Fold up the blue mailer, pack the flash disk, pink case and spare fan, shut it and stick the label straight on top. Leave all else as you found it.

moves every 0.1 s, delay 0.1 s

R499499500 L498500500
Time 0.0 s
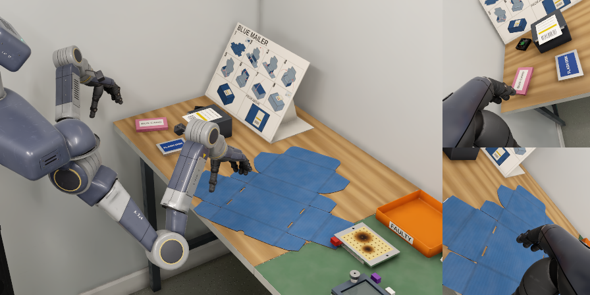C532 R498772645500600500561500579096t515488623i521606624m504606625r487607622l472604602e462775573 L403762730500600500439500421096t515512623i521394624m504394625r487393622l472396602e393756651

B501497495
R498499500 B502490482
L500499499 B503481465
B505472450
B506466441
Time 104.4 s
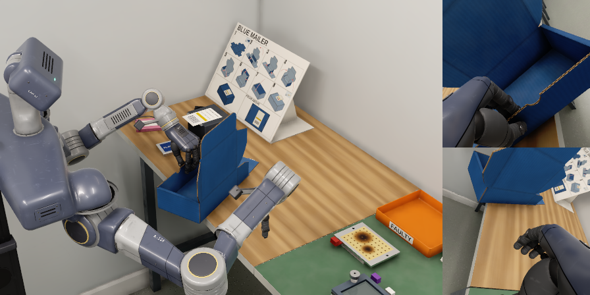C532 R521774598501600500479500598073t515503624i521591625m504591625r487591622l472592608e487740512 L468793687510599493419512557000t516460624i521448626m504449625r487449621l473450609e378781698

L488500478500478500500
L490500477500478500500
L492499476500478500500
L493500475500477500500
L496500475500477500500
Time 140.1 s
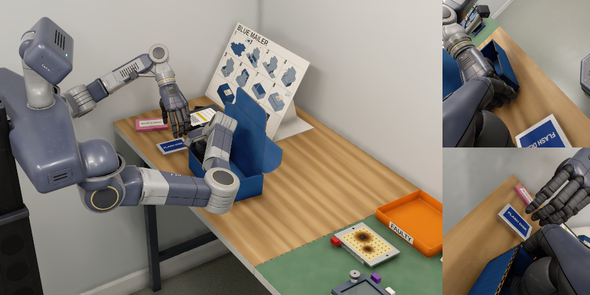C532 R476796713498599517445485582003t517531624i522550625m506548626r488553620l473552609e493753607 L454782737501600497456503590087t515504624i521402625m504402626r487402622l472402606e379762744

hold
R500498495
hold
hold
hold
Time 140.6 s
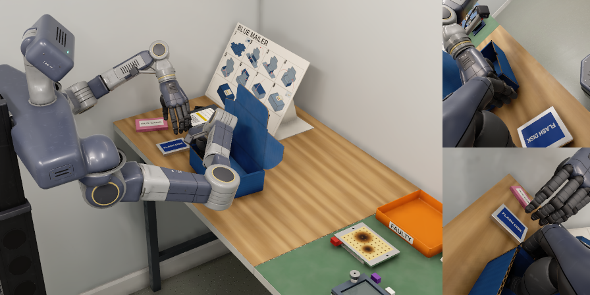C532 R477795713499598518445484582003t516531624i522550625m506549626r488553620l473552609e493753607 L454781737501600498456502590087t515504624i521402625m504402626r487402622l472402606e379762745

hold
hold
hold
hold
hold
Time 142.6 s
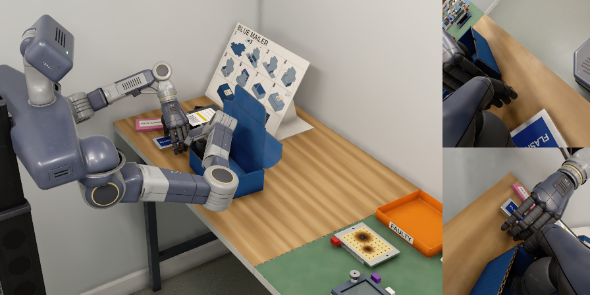C532 R477798714499598518445485582003t516531624i522550625m506549626r488553620l473552609e493754608 L454800738500600501459499591089t515506624i521402625m504402626r487402622l472402606e377770742

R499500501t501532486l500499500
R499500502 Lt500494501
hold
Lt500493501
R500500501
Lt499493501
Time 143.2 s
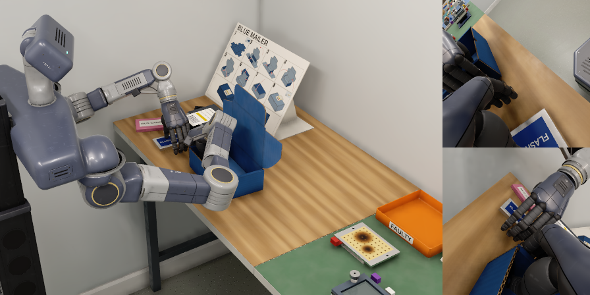C532 R477798714499598518445485582003t516531624i522550625m506549626r488553620l473551609e493754609 L454800738500600501459499591088t515505624i521402625m504402626r487402622l472402606e377770742

L498502501
L498489501
L499476500
L499467498t500501500
L499466497t500504499e505483507
L499467498t500504499e502476510
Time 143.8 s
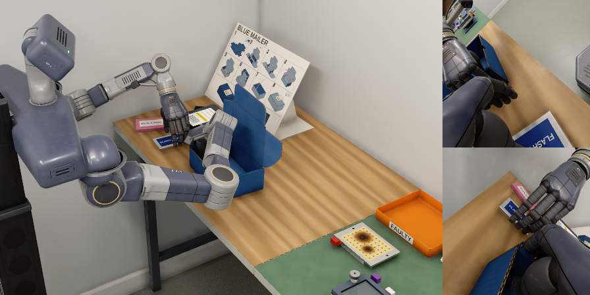C532 R477798715499598517445485582003t516531624i522550625m506549626r488553620l473551609e493754609 L453790738501600498459502591083t514500625i521402625m504402626r487402622l472402606e378765744

L499475499t501503499e500478509
L500488499e501488504
hold
hold
hold
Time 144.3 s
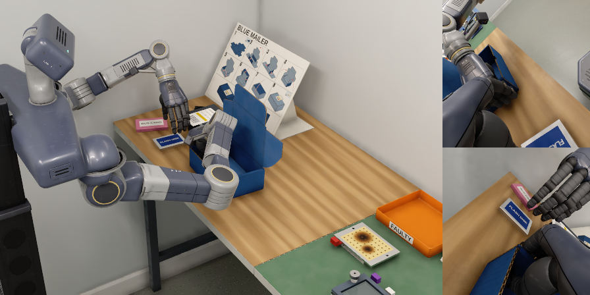C532 R477798714499598517445485582003t516531624i522550625m506549626r488553620l473551609e493754608 L454782738501600498459503591087t515504624i521402625m504402626r487402622l472402606e378759746

L493502514
L487507528
L490517521
L496526506
L500529499
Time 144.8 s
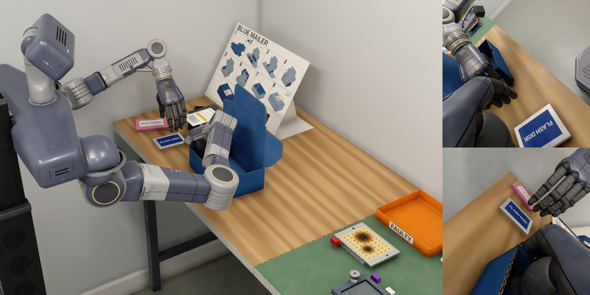C532 R477798715499598517445485582003t516531624i522550625m506549626r488553620l473551609e493754608 L450787746501600497459503591087t515504624i521402625m504402626r487402622l472402606e375762746

L500528498e498510496
L500526498e498508497
L500522499
L499514499
L500506498
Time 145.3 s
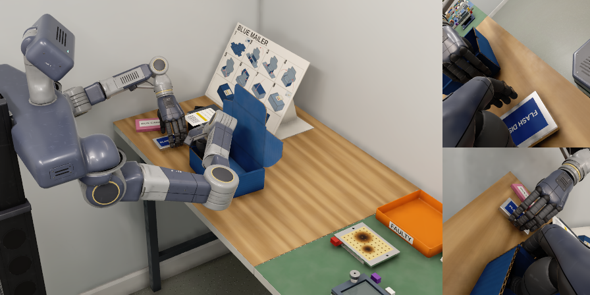C532 R477798714499598517445485582003t516531624i522550625m506549626r488553620l473551609e493754608 L450802746501600497459503591087t515504624i521402625m504402626r487402622l472402606e374767744

L500502499
hold
Ri497485493m499489493l499499500 L499500499t499500500
hold
Rt500525491i498488495m498490494 Lt499494500i500505500m500504499r500504500l500503502
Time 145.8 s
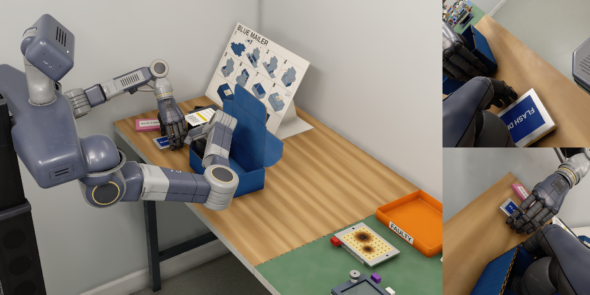C532 R477798714499598517445485582003t516531624i522550625m508549626r488553620l473551609e493754609 L450803746501600498459502591087t515504624i521402625m504402626r487402622l472402606e374767744

Rt500509498i500496499m497496499l501500500 Lt500486500i500513500m500511499r500512500l500510504
Rt500499500i500501500m500501500r500501500l501502500 Li500512500m500512500r500512500
Rt501499499i500503500m502502500r500503500l500503500 Lt500494501i500501501m500500501r500505500l500504502
Rt500498499i500504500m501503500r500504500l500504500 Lt500488500i500503500m500502500r500505500l500505500
Rt500497500i501504500m501504500r500505500l500505500 Lt501482500i500508500m500503500l500504500
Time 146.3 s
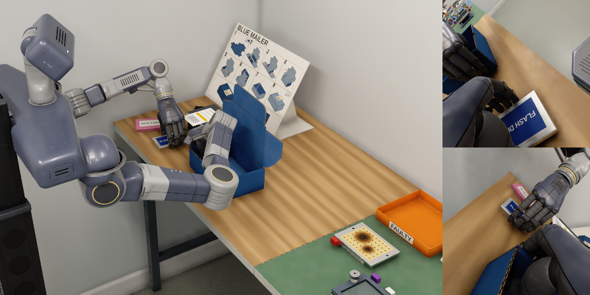C532 R477798714499598517445485582008t516528624i522551625m506550626r488554620l473552609e493754609 L450802747501600498459502591069t515497624i521412626m504412625r488413622l472411609e374767744

Rt500491500i500514500m501517499r500513501l500517500 Lt501479499i500510499m500506499l500502499
Rt499485500i499519500m500522500r500519501l499522500 Lt501480499i500509500l500499498
Rt499479500i499521500m498528499r500522502l500521501 Lt501480499m500504500l500500498
Rt500483500i499523500m498518500r500516501l499519500 Lt501479499i500509500
Rt500492500m498514499r499513500l500512500
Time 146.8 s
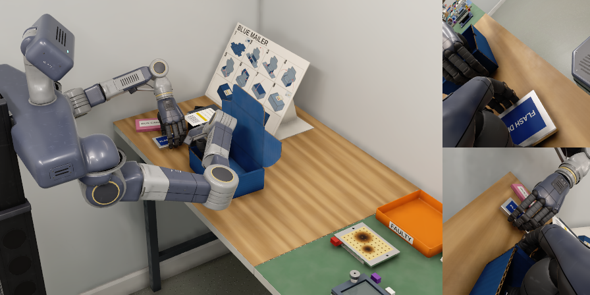C532 R477798714499598517445485582053t515509624i522575625m505579626r488578622l473579610e493754609 L450802747501600498459502591066t515494624i521414626m504414625r487414622l473416609e374767744

Rt500499500m499507500
Rl500503499
Rm500501500r500502500l500503499
R499495499
R500474499
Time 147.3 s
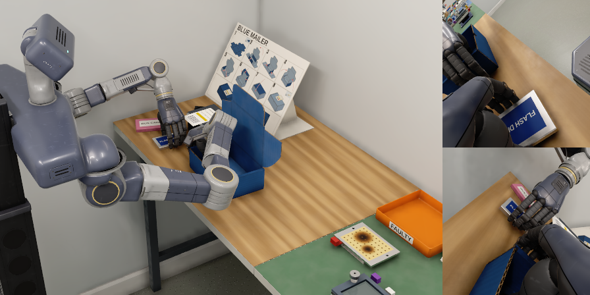C532 R477798714499598517445485582068t515505624i521588625m504588625r487588622l473588610e493754609 L450802747501600498459502591065t515494624i521414626m504414625r487414622l473416609e374767744

R501452497500501500500e506474499
R504449491501505500500e508473490
R508458482502510501500e509478478 L500500497
R513468473503516502500 L500495497
R517476465503521501500 L500487497
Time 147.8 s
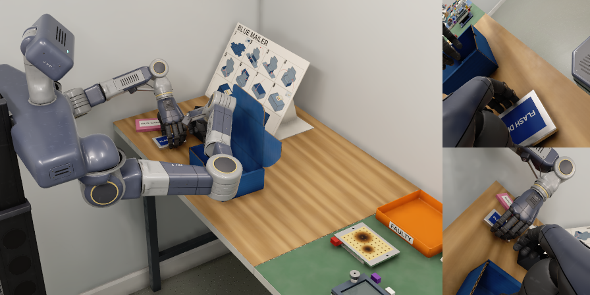C532 R479776709500598520454483587068t515505624i521588625m504588625r487589622l473590609e497741599 L450802747501600498459502591065t515494625i521414626m504414625r487414622l473416609e374767744

R519480461504523501500 L500469499
R519481460504523502500e500483450 L500454498t500481498e505490503
R519483457504523502500 L504452492e510477508
R520485455503523501500 L512459486e513472508
R521486454503523501500 L522470478
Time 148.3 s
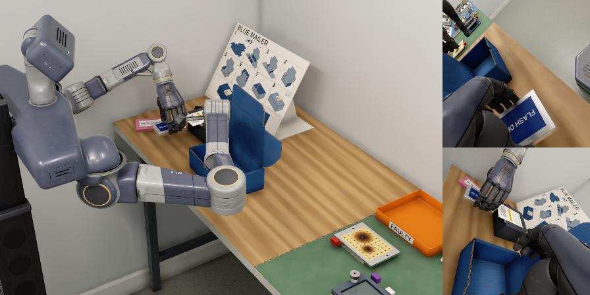C532 R491765688508596525496475597068t515505624i521588625m504588625r487589622l473590609e496731570 L452783745501600498459503591065t516493624i521413626m504413626r487414622l473416609e378757747

R521487454503523502500 L531481471
R521486454504522502500 L540489472500499500500
R521485455504522501500 L544494476500498500500
R520486455503523501500e478492464 L543497476500498500500e535488490
R520486455503523502500e477491467 L539499473500498499500e532490489
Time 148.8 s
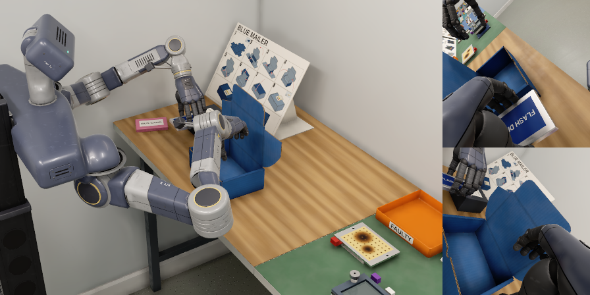C532 R503757663517595527538468587068t515505624i521588625m504588625r487589622l473590609e486728546 L472775731501600497458503591065t516493624i521413626m504413626r487414622l473416609e396751744

R520486455503523502500e477495470 L532501466e527497488
R518487458503521501500e479496476 L526503459t499481499i500510500m500505499e523502487
R510492475502513500500e487497487 L523504455e522503486
R503497492 L522504454e523502485
L522505455500499500500e522501484
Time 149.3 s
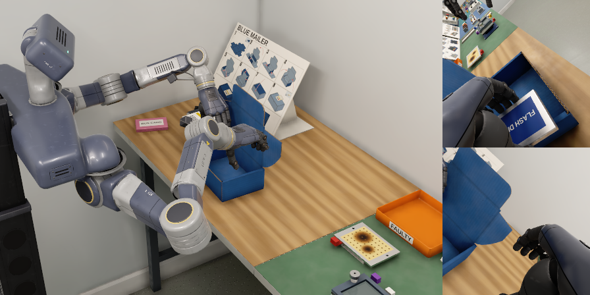C532 R512752643524594525565465568068t515505624i521588625m504588625r487589622l473590609e476726535 L488776712501600498457503590065t515493624i521413626m504413625r487414622l473416609e407751738

L520504458e520500484
L511501474
R498499500500500500500 L502499491
hold
hold
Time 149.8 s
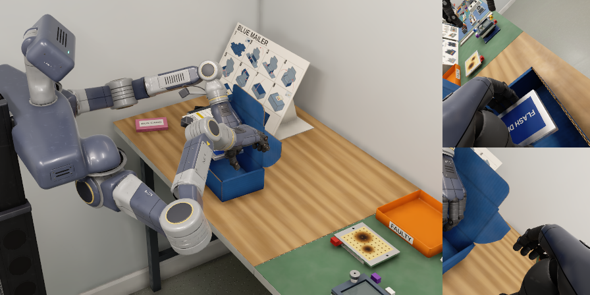C532 R512752643524594525565466568068t515505624i521588625m504588625r487589622l473590609e476726535 L496778695501600498456502590065t515493624i521413626m504413625r487414622l473416609e415751732

hold
hold
L499499501
R498499499
L498499501
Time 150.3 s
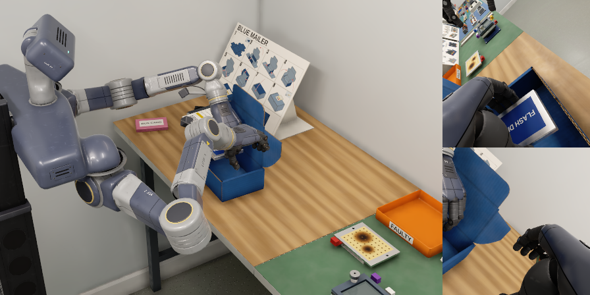C532 R512752643524594525565466568068t515505624i521588625m504588625r487589622l473590609e476726535 L496778695501600498456503590065t515493624i521413626m504413625r487414622l473416609e415751732

hold
hold
hold
L500512499500499500500
L500525498500498500500
L500530497500497500500
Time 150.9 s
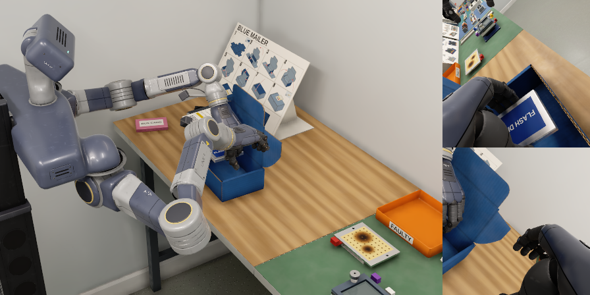C532 R512752643524594525565466568068t515505624i521588625m504588625r487589622l473590609e476726535 L496784695501600497455503589065t515493624i521413626m504413625r487414622l473416609e414754731

L500530497500497499500
L500532498e496515497
L499531500e497512497
L498523500
L498513500
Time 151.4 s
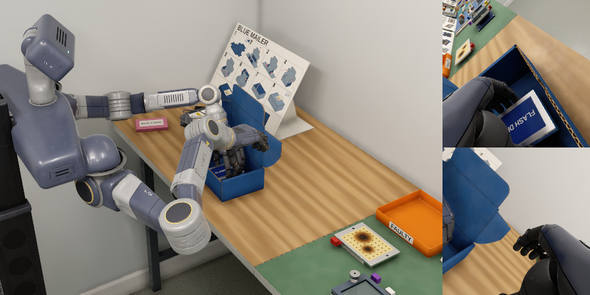C532 R512752643524594525565466568068t515505624i521588625m504588625r487589622l473590609e476726535 L497799694501600498452503588065t515493624i521413626m504413625r487414622l473416609e412761730

L499505500
hold
hold
hold
hold
Le502508494
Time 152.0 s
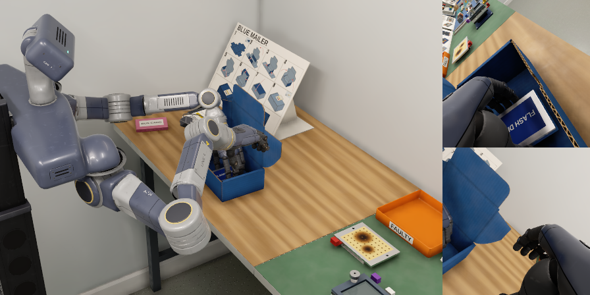C532 R512752643524594525565466568068t515505624i521588625m504588625r487589622l473590609e476726535 L497801694501600498452503588065t515493624i521413626m504413625r487414622l473416609e412763730

Le502513491
hold
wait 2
Lt500487500i499507500m500503500r501502500
Lt500496500i500502500m500501500r500501500
Lt500501500i500499500m500499500r500499500l500499500
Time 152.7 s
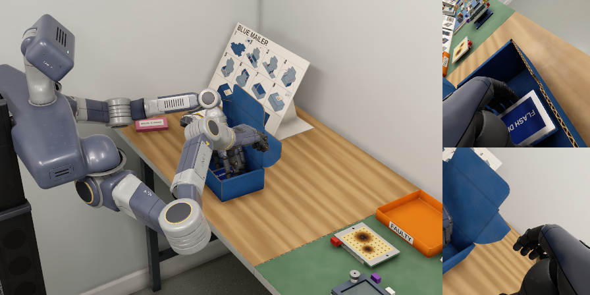C532 R512752643524594525565466568068t515505624i521588625m504588625r487589622l473590609e476726535 L497801694502600498452503588066t515494624i521413626m504413625r488414622l473416609e412766728

Lt500502500i500498500m500498500r500497500l500497500
Lt500503500i500496500m500496500r500496500l500496500
Lt500505500i500495500m500495500r500495500l500495500
Lt500511500i500490500m500490500r500490500l500487496
Lt500512500i500493500r500491500l500490496
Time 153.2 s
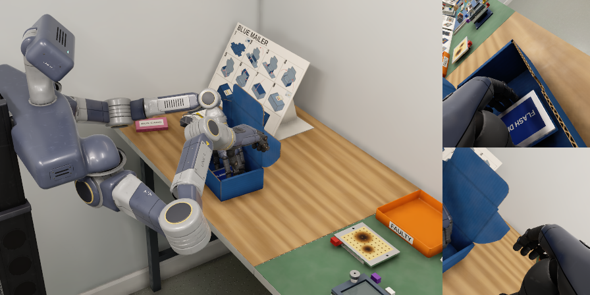C532 R512752643524594525565466568068t515505624i521588625m504588625r487589622l473590609e476726535 L497802694501600498452503588073t515497624i521409626m504409625r487409622l473411609e412766728

Lt501510499l499493497
Ll499498499
hold
Lt501500500
L498494500t500498500
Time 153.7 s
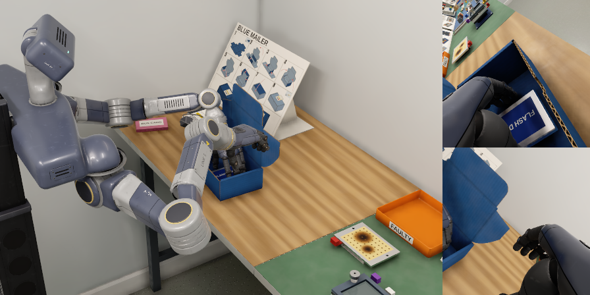C532 R512752643524594525565466568068t515505624i521588625m504588625r487589622l473590609e476726535 L497802694502600498452503588094t515510624i521402626m504401625r487401622l472401605e412766728

L498471500t500496501
L497448500
L494442502t499497500
L491450505500497500500
L489469511500487500500
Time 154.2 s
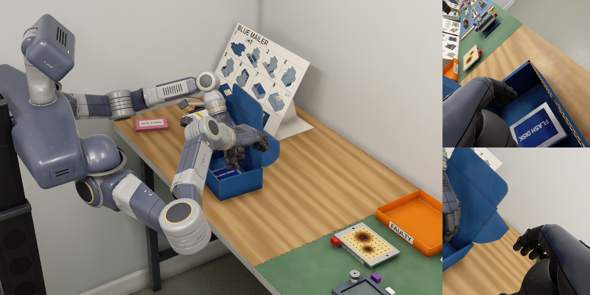C532 R512752643524594525565466568068t515505624i521588625m504588625r487589622l473590609e476726535 L496784694502600498452503588090t515506625i521402626m504401625r487401622l472401605e414759730

L486486517500478501500
L483496521500474500500
L481500523500473500500e469511515
L480501524500473500500e469509514
L481501524500474500500e471509511
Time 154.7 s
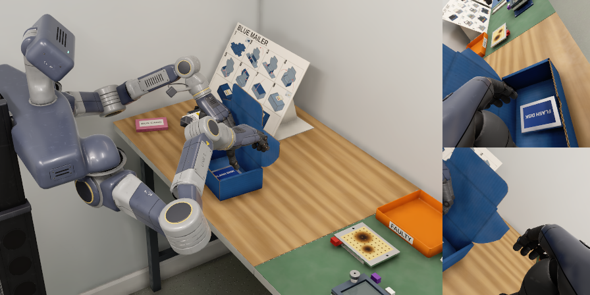C532 R512752643524594525565466568068t515505624i521588625m504588625r487589622l473590609e476726535 L487775705502600499419503559089t515505624i521402626m504401625r487401622l472401605e399762739

L481500523500474500500e474508508
L481500523500473500500e476507506
R499500500 L481500523500473500500e478506505
L481501523499474500500e480505504
L481501523500474500500
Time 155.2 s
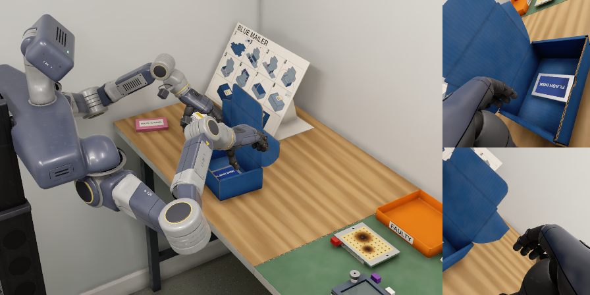C532 R512752643524594525565466568068t515505624i521588625m504588625r487589622l473590609e476726535 L478776717503600500401503516089t515505624i521402626m504401625r487401622l472401605e387765742

L481500523500474501500
L481500523500474501500
L481501523500474500500
L481501523500473500500
L482500523500473500500
